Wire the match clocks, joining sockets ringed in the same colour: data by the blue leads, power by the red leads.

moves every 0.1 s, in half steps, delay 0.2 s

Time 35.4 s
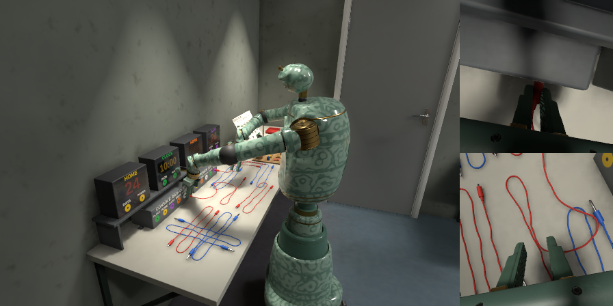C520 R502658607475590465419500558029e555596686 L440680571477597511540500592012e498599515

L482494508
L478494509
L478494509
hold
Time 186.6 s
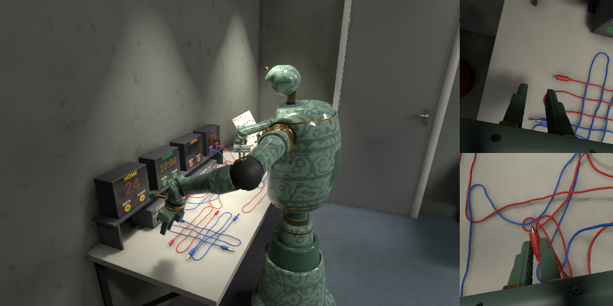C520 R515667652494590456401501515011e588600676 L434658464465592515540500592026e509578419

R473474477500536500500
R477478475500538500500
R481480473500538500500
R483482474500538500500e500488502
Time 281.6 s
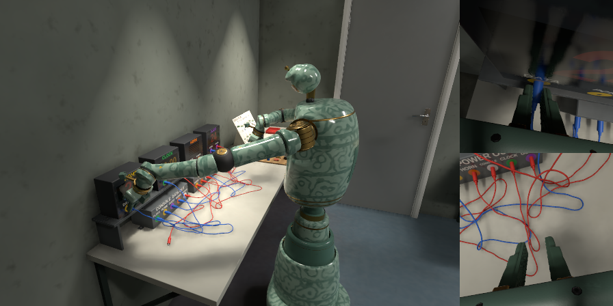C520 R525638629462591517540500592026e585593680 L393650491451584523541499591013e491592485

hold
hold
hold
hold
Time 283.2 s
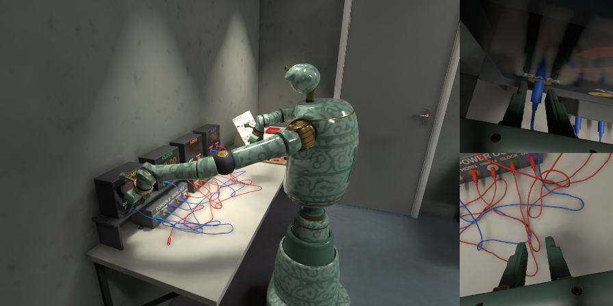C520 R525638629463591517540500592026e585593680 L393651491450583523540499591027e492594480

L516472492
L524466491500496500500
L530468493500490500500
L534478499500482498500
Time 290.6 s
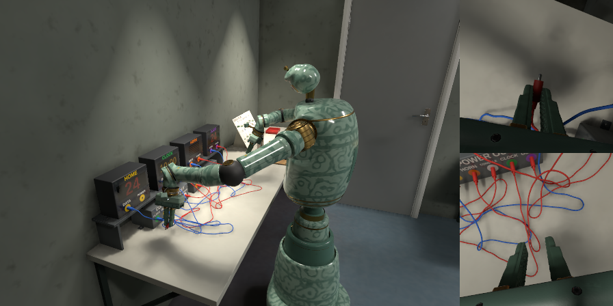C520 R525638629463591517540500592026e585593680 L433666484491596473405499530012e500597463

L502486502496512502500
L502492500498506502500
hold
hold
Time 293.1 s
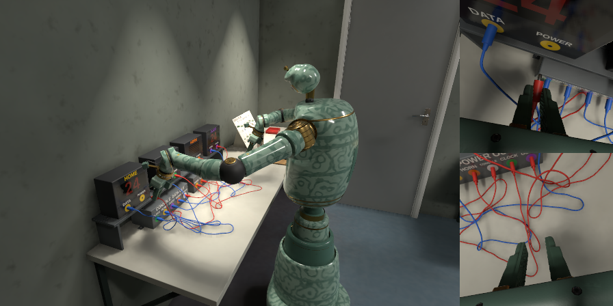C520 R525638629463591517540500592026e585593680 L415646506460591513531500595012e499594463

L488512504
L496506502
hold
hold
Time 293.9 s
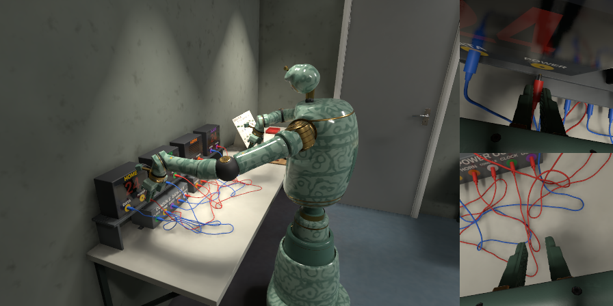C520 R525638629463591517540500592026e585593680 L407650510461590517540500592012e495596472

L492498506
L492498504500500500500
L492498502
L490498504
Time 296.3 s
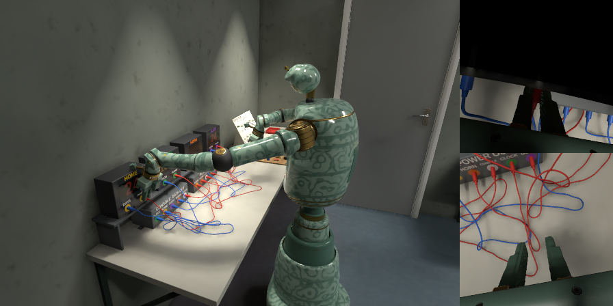C520 R525638629463591517540500592026e585593680 L402650512467593515541500591012e491594486

hold
hold
L500504502500500500515
L494504502500498502500
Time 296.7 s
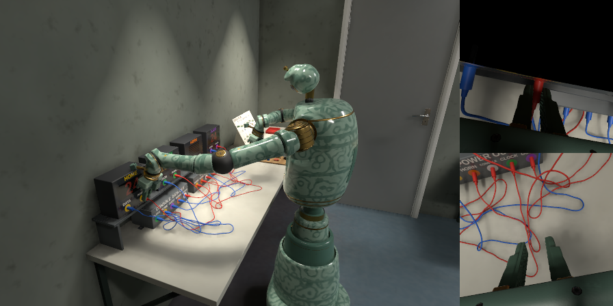C520 R524638629463591517540500592026e585593681 L402650512465593515540500591012e491594484

L494500502
L500494500
L510484498
L518472492
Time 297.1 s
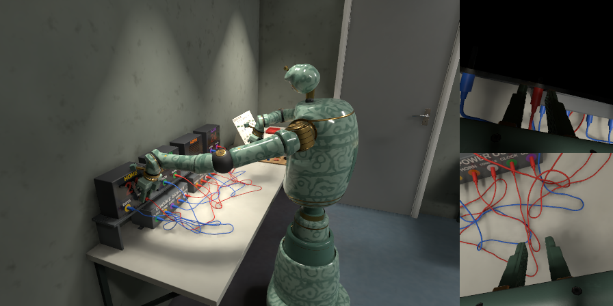C520 R524638629463591517540500592026e585593680 L402651512464592515539500592027e491594485

L534462489502500500500
L550458489
L570462490502500502500
L588470490502502504500
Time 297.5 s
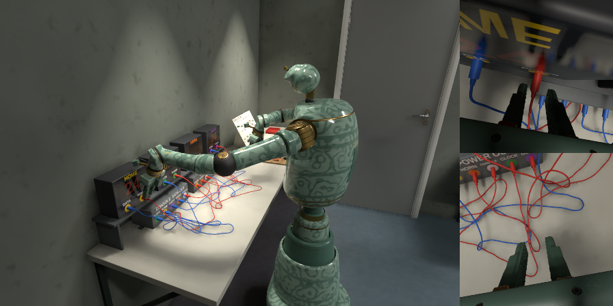C520 R524638629463591516540500592026e585593680 L407644511464592516539500592027e493594477

L602478493502502504500
L610482493504500504500
L612486495504500504500
L612486495504500504500
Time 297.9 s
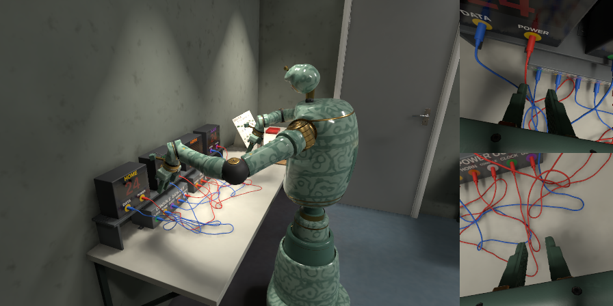C520 R525638629463591516540500592026e585593680 L422638509461590516540501592027e502592457

L612486495504502504500
L612486493504502504500
L602486493502500502500
L590488494502500502500
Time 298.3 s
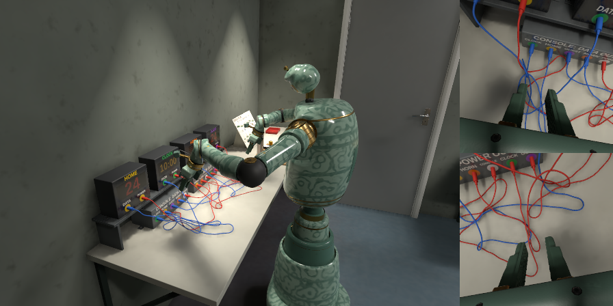C520 R525638629463591516540500592026e585593680 L446635508456588518540501592027e515587441

L568492498502500502500
L544494499
L522496499
hold
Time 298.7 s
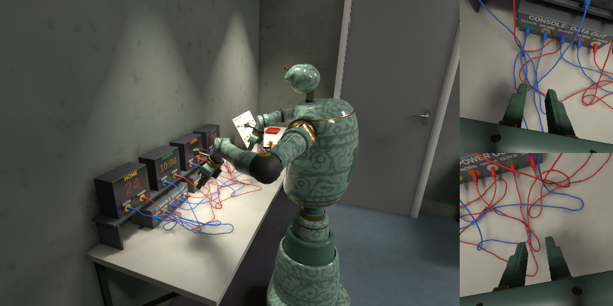C520 R525638629463591517540500592026e585593680 L466632507453586520539500592027e525579433

L502500500
hold
hold
hold
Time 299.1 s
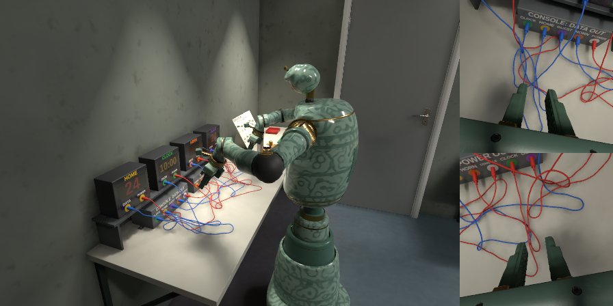C520 R525638629463591517540500592026e585593680 L467632507453586520539500592027e526578432

hold
L502500500
hold
hold
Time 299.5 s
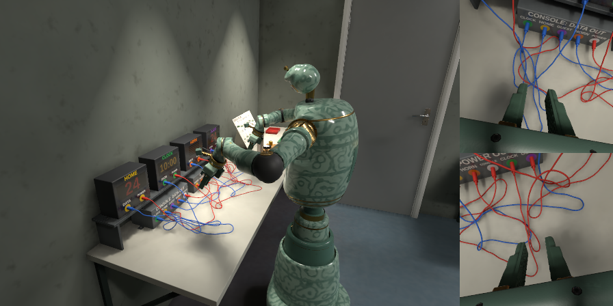C520 R525638629463591517540500592026e585593680 L467632507454586520540500592027e526578432

hold
hold
hold
hold
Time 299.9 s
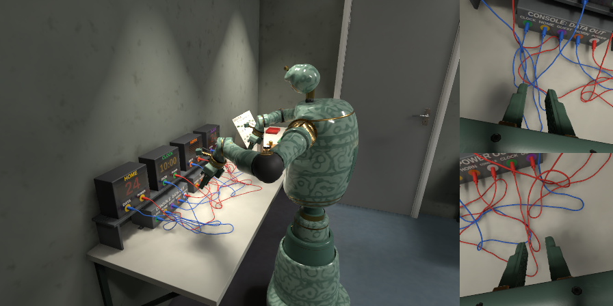C520 R525638629463591517540500592026e585593680 L467632507454586520540500592027e526578432

done
